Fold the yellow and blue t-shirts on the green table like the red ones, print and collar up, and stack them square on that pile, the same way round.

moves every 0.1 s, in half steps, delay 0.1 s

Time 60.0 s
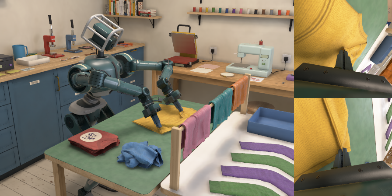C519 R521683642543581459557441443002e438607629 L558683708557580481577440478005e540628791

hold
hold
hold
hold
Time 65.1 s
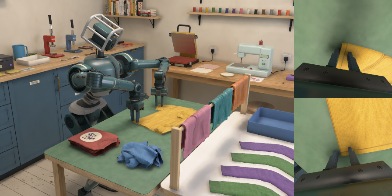C519 R484688677500600500571499430019e434608627 L523688743500600499597499477016e534629818

hold
hold
hold
hold
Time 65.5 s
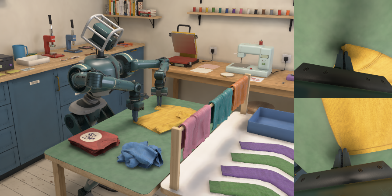C519 R484688677500600500571500430002e434608627 L523688743500600499597500477004e534629818

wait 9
R498498500 L493500505
R496496501500496500500 L486498507502498500500
R495494503500494500500 L484494509502494500500
R493492503500494500500 L482492508500494500500
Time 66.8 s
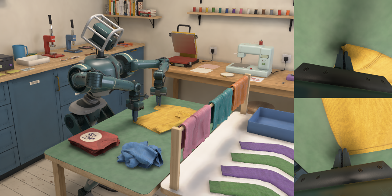C519 R484687678500600500573500432002e434607626 L521687744500600500598500479004e534629818

R493494503502494500500 L477494509500494500500
R493496503500492500500 L475498511500492500500
R493500503500490500500 L473500512500490502500
R491500502500490500500 L471500512500490502500
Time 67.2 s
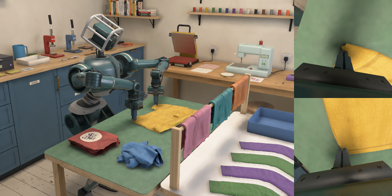C519 R482687678500600500576500436002e433607626 L516686746500600500599500484004e534629819

R491500502500490500500 L471498512500492502500
R491498502500490500500 L471500512500492500500
R491498502500492500500 L469500511500490500500e500492500
R491500502500492500500 L469500511502490500500e502494498
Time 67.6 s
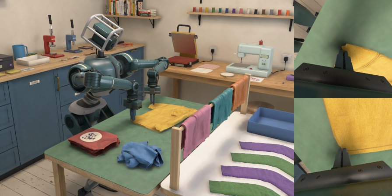C519 R480686678500600500581500441002e432607625 L510686749500600500600500491004e533629820

R493502503500492500500e500494502 L471500510502492502500
R493500503500492502500 L475502511500492502500
R494500501500494502500 L480500508500494500500
R494502501500496500500 L485502505502496500500
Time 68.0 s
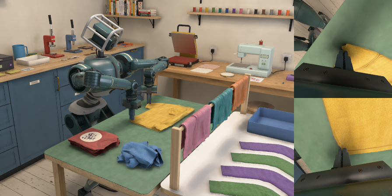C519 R479686679500600500584500445002e431606626 L505686751500600500600500496004e533628820

L490500500
R500500500500498500500 L496500499500498502500
L500500500
hold
